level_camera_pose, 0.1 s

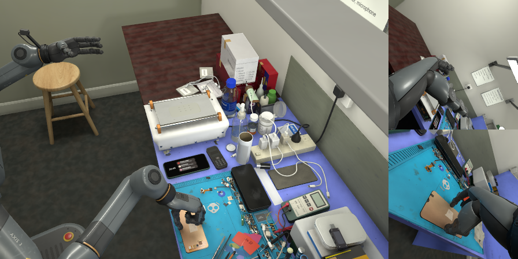R -8 937 514, 10 94 -33, 99 -6 14, 30, tips 15 14 123, 26 78 125, 6 44 69, -13 40 60. L -368 604 981, 84 -17 -51, -53 -12 -84, 96, tips 17 13 122, 29 -106 124, 6 -107 125, -18 -107 121. Camera 955, 0 71 70, 100 0 0
R498734378510594467599494514030t500500500i500500500m500500500r500500500 L408651495584483449447488416096t500500500i500500500m500500500r500500500

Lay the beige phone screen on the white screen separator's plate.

R498735378510594466599495514016t503517497i498482496m500500497r500501498
